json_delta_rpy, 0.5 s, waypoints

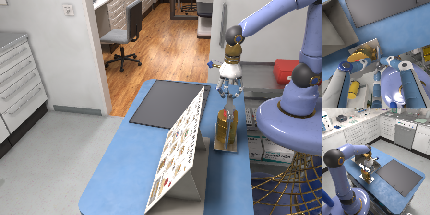R 377 107 195, 0 0 -100, -79 -61 0, 29, tips 0 -22 147, 20 8 146, -20 15 147. Base. Camera 438 1064 779, 19 -80 -57, -98 -21 -4

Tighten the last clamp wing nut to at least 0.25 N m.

{"arm": {"position": {"x": -5.7, "y": 2.3, "z": 17.3}, "rotation": {"roll": -0.1, "pitch": -0.1, "yaw": 29.0}, "grip": 0.29, "thumb": {"thumb_x": 0.0, "thumb_y": -2.5, "thumb_z": 0.0}, "index": {"index_x": 0.0, "index_y": 34.0, "index_z": -1.0}, "middle": {"middle_x": 4.0, "middle_y": -22.0, "middle_z": -8.0}}, "base": {"forward": 0.1, "left": -0.4, "turn_left": 0.0}}
